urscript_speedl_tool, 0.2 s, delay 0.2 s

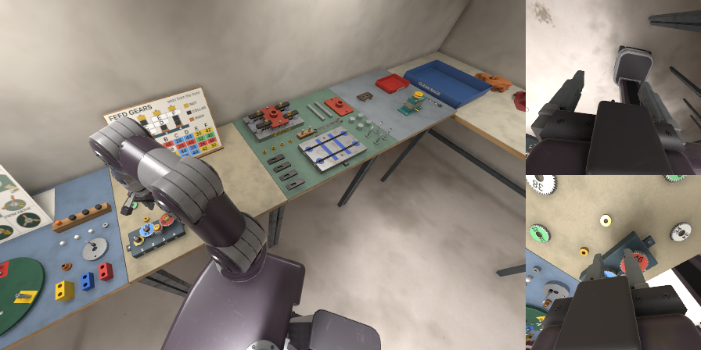R -410 728 372, 0 100 0, 100 0 -2, 36. L -480 589 -217, 0 100 0, 30 0 95, 94. Base. Head -72 54. Camera 826, 0 81 58, 100 0 0

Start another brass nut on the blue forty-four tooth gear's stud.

speedl(in_tool([0.070, 0.024, 0.062, -0.02, 0.01, -2.00]), a=5) # right
rq_move(152) # right
speedl(in_tool([0.001, 0.002, 0.000, 0.00, 0.00, 0.00]), a=5) # left
rq_move(0) # left
set_base([0.000, 0.000, 0.00])
set_head([0.00, 0.00])
